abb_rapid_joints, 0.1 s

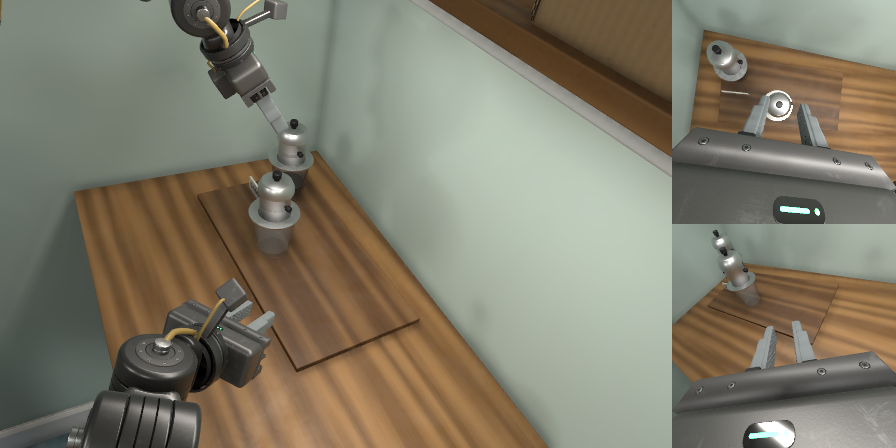R joints 68 -2 -55 101 -62 -33 -91, 494 214 160, 28 85 -46, 95 -31 0, 24. L joints 151 -15 111 122 47 17 7, 450 490 295, 44 27 -85, 52 -85 0, 40. Torso joints 649. Camera 587 -217 710, -2 76 -65, 98 13 13
T_ROB_R: MoveAbsJ [68.2,-2.1,-54.7,100.9,-61.9,-32.8,-90.8], vmax, fine, tool0;
T_ROB_R: g_MoveTo 23.5;
T_ROB_L: MoveAbsJ [151.4,-15.3,111.2,121.7,47.0,17.1,6.6], vmax, fine, tool0;
T_ROB_L: g_MoveTo 40.1;
Set_torso [649.0];

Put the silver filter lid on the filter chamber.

Stop;
